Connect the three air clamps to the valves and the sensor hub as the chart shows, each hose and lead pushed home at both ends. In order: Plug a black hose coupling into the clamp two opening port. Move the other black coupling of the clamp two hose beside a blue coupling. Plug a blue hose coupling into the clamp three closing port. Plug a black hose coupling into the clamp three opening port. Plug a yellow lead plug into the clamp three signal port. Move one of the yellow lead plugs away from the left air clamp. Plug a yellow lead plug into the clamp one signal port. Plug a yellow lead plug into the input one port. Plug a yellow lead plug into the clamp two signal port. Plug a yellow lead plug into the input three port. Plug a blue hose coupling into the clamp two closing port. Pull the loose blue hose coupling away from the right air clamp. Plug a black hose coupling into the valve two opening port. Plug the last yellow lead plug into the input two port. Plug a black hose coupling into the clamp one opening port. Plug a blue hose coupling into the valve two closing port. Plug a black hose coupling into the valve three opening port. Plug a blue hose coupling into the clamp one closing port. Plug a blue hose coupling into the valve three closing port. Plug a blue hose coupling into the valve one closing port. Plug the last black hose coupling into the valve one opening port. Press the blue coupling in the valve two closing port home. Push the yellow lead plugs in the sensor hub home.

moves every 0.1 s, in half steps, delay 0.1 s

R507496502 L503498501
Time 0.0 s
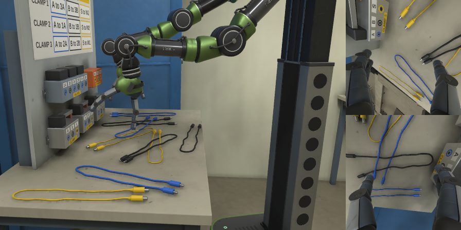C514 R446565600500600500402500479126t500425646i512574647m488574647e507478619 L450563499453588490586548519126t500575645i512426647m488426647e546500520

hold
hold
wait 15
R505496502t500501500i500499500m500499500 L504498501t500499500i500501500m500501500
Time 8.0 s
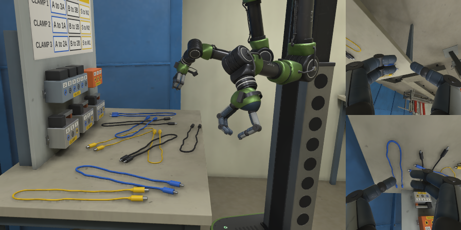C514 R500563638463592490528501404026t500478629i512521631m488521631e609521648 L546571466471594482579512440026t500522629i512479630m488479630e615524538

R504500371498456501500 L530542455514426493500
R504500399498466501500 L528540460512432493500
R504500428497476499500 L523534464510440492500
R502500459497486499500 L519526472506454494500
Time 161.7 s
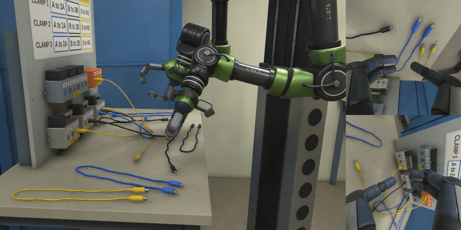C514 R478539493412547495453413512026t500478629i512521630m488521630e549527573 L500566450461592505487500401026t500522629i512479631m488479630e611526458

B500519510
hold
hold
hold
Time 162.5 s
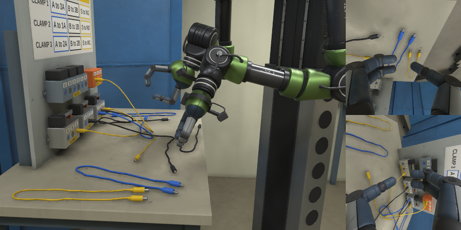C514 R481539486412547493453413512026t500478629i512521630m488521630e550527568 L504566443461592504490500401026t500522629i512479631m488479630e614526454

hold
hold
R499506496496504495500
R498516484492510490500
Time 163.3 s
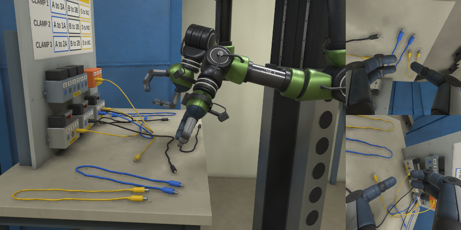C514 R481545480417556498446420525026t500478629i512521630m488521630e547528559 L505566443461592504490500401026t500522629i512479631m488479630e614526454

R486572422466554453500
R487572424467556450500
R486570426469558450500
R487568428471558449500
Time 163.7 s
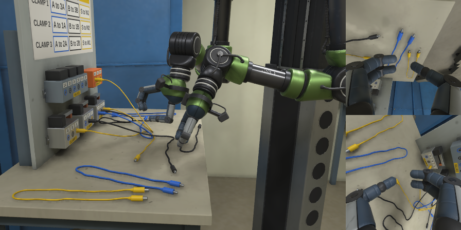C514 R479557467436576509440442556026t500478629i512521630m488521630e540527545 L505566443461592504490500401026t500522629i512479631m488479630e614526454

R487566430473558448500
R486564433475560448500
R487562435475560448500
R486562437477560449500
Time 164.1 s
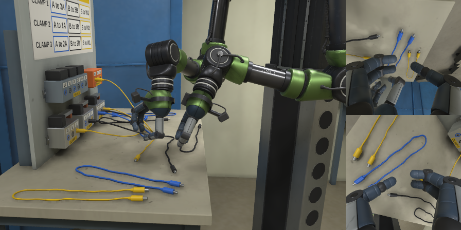C514 R477569456464592514451469581026t500478629i512521630m488521630e532525534 L505566443461592504490500401026t500522629i512479631m488479630e614526454

R486560439479560448500
R485560442482560449500
R491560446482558451500
R494560453484552457500
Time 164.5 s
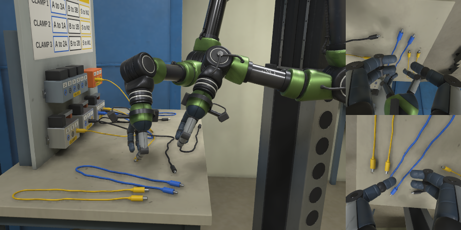C514 R475579445497599510476490596026t500478629i512521630m488521630e523520525 L505566443461592504490500401026t500522629i512479631m488479630e614526454

R502556463488542466500
R506550475489530476500
R512540485493518486500
R511528494495510493500
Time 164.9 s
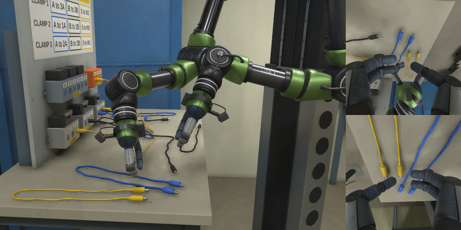C514 R476588439518598502498499600026t500478629i512521630m488521630e519518522 L505566443461592504490500401026t500522629i512479631m488479630e614526454

R508516499
hold
hold
hold
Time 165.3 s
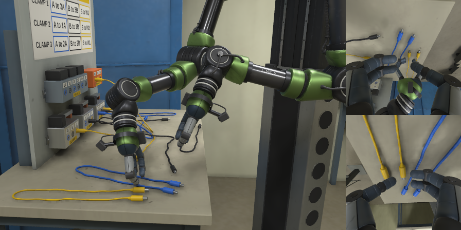C514 R477591438520598500501500600026t500478629i512521630m488521630e519518522 L505566443461592504490500401026t500522629i512479631m488479630e614526454

hold
R500506500
R498514501
R497524499
R498530501
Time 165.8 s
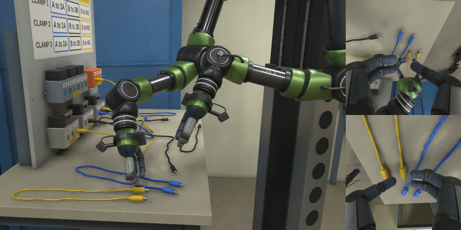C514 R477593438520598500501500600026t500478629i512521630m488521630e518517521 L505566443461592504490500401026t500522629i512479631m488479630e614526454

R498530501
R501526502
R500520500
R501514502t500504500i500496500m500496500
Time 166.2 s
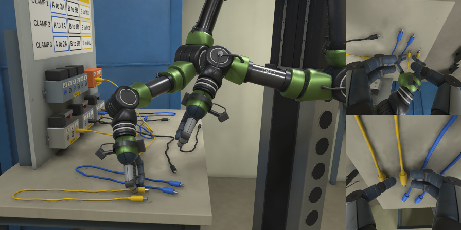C514 R476597438520598500501500600026t500478629i512521630m488521630e517516519 L505566443461592504490500401026t500522629i512479631m488479630e614526454

R501510502t500505500i500495500m500495500
R501506502
R501506502t500505500i500496500m500495500
R503506501t500505500i500496501m500495500
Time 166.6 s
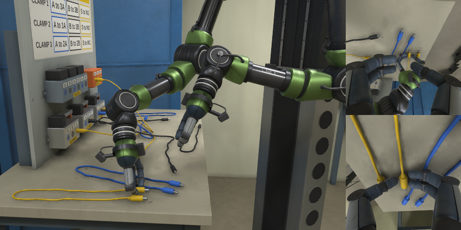C514 R476599438520598500501500600018t500482629i512517630m488517630e516516519 L505566443461592504490500401026t500522629i512479631m488479630e614525454

Ri500496501m500495500
R503506503t500504501i500496501m500495500
Rt500499501i500496501m500501500
Ri500496500m500501499
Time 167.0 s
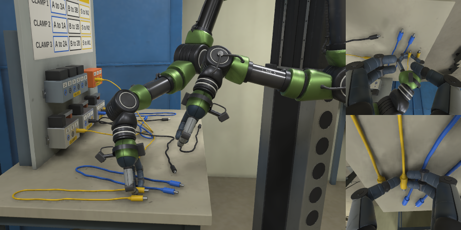C514 R476599437519598500501500600010t500487629i512514630m488513631e516516519 L505566443461592504490500401026t500522629i512479631m488479630e614526454

Rt500498500i500495500m500501499
hold
Ri500498500
Rt500504498i500498499m500497499
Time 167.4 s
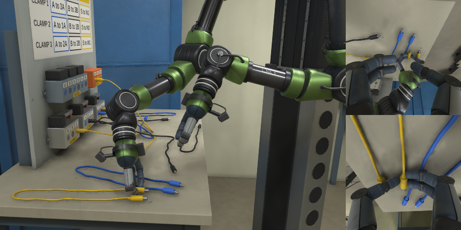C514 R476599438519598500501500600011t500485629i512512630m488514630e516516519 L505566443461592504490500401026t500522629i512479631m488479630e614526454

Rt500509495i500495497m500493497
Rt500512493i500492496m500491496
Rm500492496
Rm500492496
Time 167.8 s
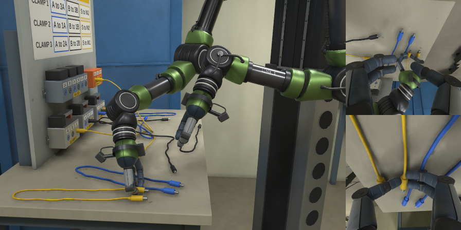C514 R476599438519598500501500600006t500489627i512512629m488513630e516516519 L505566443461592504490500401026t500522629i512479631m488479630e614526454

hold
Ri500492497
hold
hold
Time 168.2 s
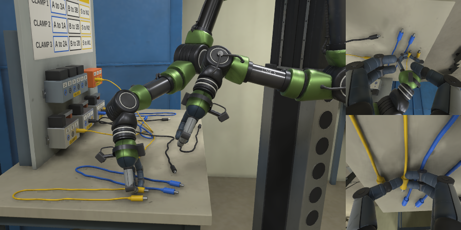C514 R476599438519598500501499600005t500491626i512511629m488513630e516516519 L505566443461592504490500401026t500522629i512479631m488479630e614526454

R503500501
R503492501
R503472503
R503450503
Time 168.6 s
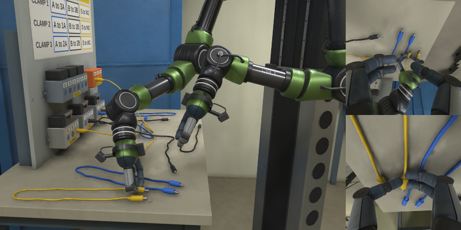C514 R476598438520598500501499600004t500491626i512510629m488513630e517516519 L505566443461592504490500401026t500522629i512479631m488479630e614526454

R501422504499500503500t500506497i500494497
R501406508499496504500t500504499i500496498m500493497
R497406522501490515500t500506498i500495497m500492496
R494420536503482525500t500507497i500494497m500491496
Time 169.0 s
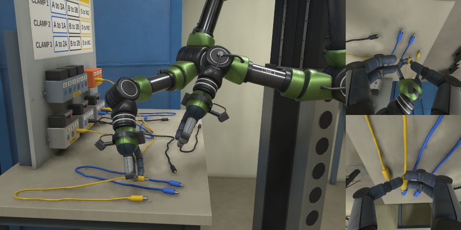C514 R476587438518598500500500600004t500490627i512509629m488513631e520519523 L505566443461592504490500401026t500522629i512479631m488479630e614526454

R488444555505470538500t500509495i500493496m500490495
R483464570508460550500
R480482584513452559500i500493496m500489494
R478490591514448563500
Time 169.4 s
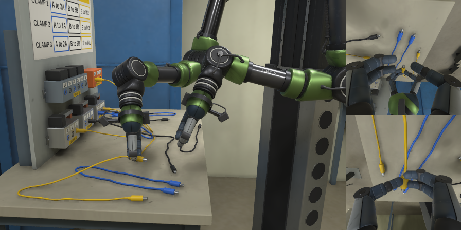C514 R473578447496600504483496599003t500491626i512509629m488513631e527523532 L505566443461592504490500401026t500522629i512479631m488479630e614526454

R477496594519444563500
R475498594520442561500
R474498597524442559500
R474498599527440556500t500507496i500494497m500490495
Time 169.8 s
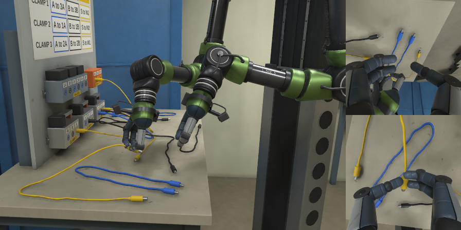C514 R468577462460591506458476588003t500491626i512509629m488513631e537527544 L505566443461592504490500401026t500522629i512479631m488479630e614526454

R472498599531440555500t500506497i500495497m500491495
R472498599534438552500t500507497i500494497m500490495
R471500600537438548500t500508495i500493496m500489494
R471498600540436545500t500507496i500494496
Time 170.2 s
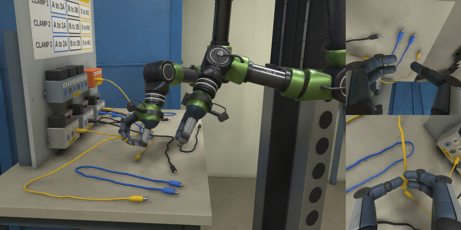C514 R462576478433574501443448564003t500491627i512509630m488513631e546528556 L505566443461592504490500401026t500522629i512479631m488479630e614526454

R471498602542436540500t500506497i500494497m500490495
R471498602545434537500i500495497m500491495
R469498603546434532500
R467498603549434529500t500507496i500494496m500490494
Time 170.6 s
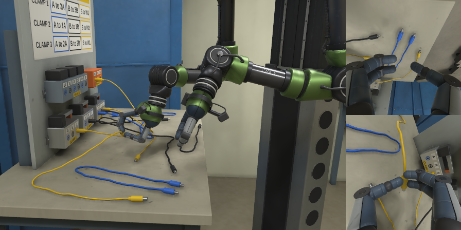C514 R457576494420559489441424527003t500491627i512509630m488514632e556527564 L505566443461592504490500401026t500522629i512479631m488479630e614526454

R467496603549434525500t500508495i500493496m500489494
R468496605552434519500t500509495m500488494
R466494606554432514500
R464494607557432509500
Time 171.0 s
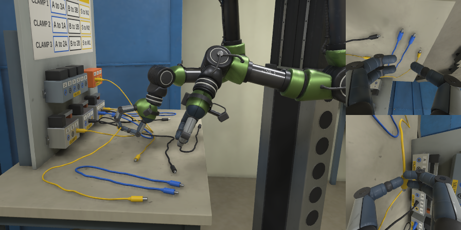C514 R451575511419553473450415483002t500491627i512508630m488514632e563526564 L505566443461592504490500401026t500522629i512479631m488479630e614526454

R464494605556434503500
R462494605557434498500
R462492605557436494500
R460492606555436488500
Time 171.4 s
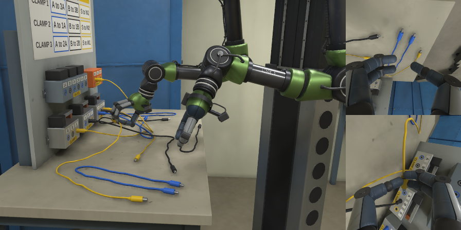C514 R445575528431562462466426442002t500492627i512508630m488514632e561527558 L505566443461592504490500401026t500522629i512479631m488479630e614526454

R460492606555436482500
R459492604556438478500
R459492602554438472500
R458494601550442469500
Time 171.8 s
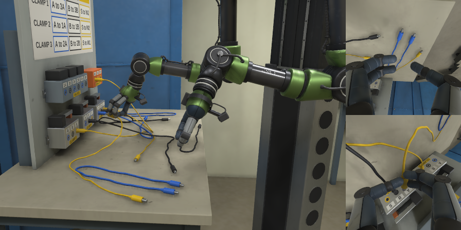C514 R440574545452579462487451414002t500492627i512508630m488514632e548528555 L505566443461592504490500401026t500522629i512479631m488479630e614526454

R458504590544450469500
R460518576537458472500
R462532554527470480500
R466540536519480487500
